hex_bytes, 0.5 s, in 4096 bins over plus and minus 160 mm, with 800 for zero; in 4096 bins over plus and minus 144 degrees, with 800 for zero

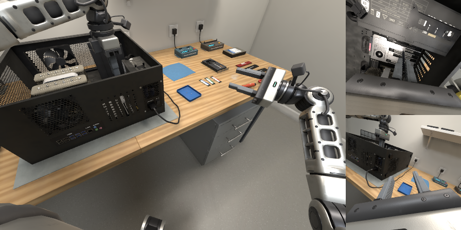R 213 242 409, -83 0 55, 47 -51 72, 50. L -209 245 464, 0 100 0, 59 0 -80, 8. Camera 409, 0 71 70, 100 0 0

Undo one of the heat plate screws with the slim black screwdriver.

8008008008008008008AF7E68248028017FDB91FFF
